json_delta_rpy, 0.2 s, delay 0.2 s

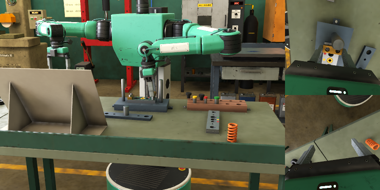R 405 -349 145, 1 0 -100, 0 100 0, 110. L 433 223 78, -3 14 -99, 96 26 0, 55. Base. Camera 1781 804 474, -87 -41 -27, -42 91 -2

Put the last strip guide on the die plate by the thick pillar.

{"left": {"position": {"x": 0.2, "y": 0.1, "z": -9.8}, "grip": 0.41}}
